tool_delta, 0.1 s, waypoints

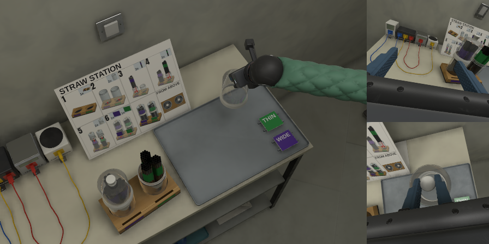R 152 1130 786, -29 81 51, 86 -1 51, 26. L -314 1162 114, -42 12 90, 90 -8 43, 110. Base. Camera 1407, -1 88 48, 100 2 0

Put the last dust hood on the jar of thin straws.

R508416449508499489488 L500500500500500500500 B500501500
